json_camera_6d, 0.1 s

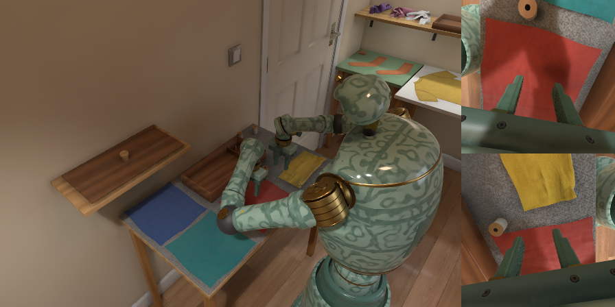R 219 48 1504, 3 77 63, 75 40 -53, 43. L 84 146 1391, 3 78 62, -74 -40 54, 44. Base. Camera 1106, -3 -78 -63
{"right": {"position": [0.219, 0.048, 1.504], "rotation": [0.664, -0.486, 0.568, 0.747, 0.404, -0.527], "gripper": 0.043}, "left": {"position": [0.084, 0.146, 1.391], "rotation": [-0.671, 0.478, -0.567, -0.741, -0.400, 0.539], "gripper": 0.044}, "base": [0.000, 0.000, 0.000]}

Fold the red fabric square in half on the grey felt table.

{"right": {"position": [0.220, 0.048, 1.504], "rotation": [0.664, -0.485, 0.569, 0.747, 0.406, -0.527], "gripper": 0.043}, "left": {"position": [0.084, 0.145, 1.392], "rotation": [-0.671, 0.477, -0.568, -0.741, -0.401, 0.539], "gripper": 0.044}, "base": [0.000, 0.035, 0.000]}
